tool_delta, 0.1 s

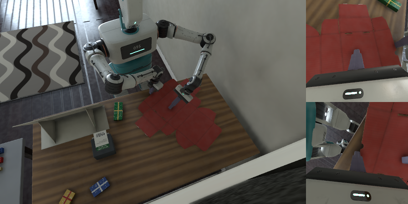R 20 1012 710, -11 99 10, 70 15 -69, 0. L 161 1023 591, -51 83 -24, -68 -21 70, 0. Base. Camera 1042, 3 85 52, 100 -3 0

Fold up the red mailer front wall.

R498514476492507500500 L492502508499498499500 B500500500
